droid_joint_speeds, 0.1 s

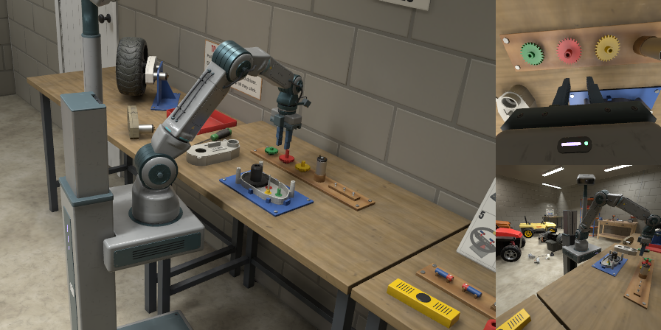R joints 10 31 31 92 -17 63 14, 581 109 101, -1 0 -100, 20 -98 0, 30. Torso joints 448. Base. Camera -498 -1463 888, 47 78 -42, 87 -48 7

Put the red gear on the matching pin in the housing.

[-0.18, 0.25, -0.06, -0.38, -0.06, 0.13, 0.05, 0.73, 0.000, 0.000, 0.000, 0.00]
